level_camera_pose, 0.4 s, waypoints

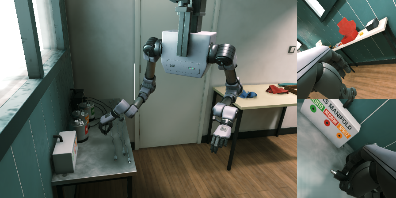R -272 779 1289, -10 98 15, -98 -7 -21, 11, tips 14 35 124, 22 62 125, 5 59 125, -12 42 56, -28 39 52. L 370 677 958, -15 95 -28, 55 32 77, 34, tips 15 -23 124, 23 -72 125, 5 -72 125, -11 -40 66, -27 -38 60. Base. Camera 878, 1 38 92, 100 -3 0
R432695572490598515402493479011t500500500i500500500m500500500r500500500l500500500 L592669490485595472555532577034t500500500i500500500m500500500r500500500l500500500 B500500500

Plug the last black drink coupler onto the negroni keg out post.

R427680575470590532409483462000t504528488i499485495m500488494r500501500l500501499 L592669489485595473555531578034i500499500
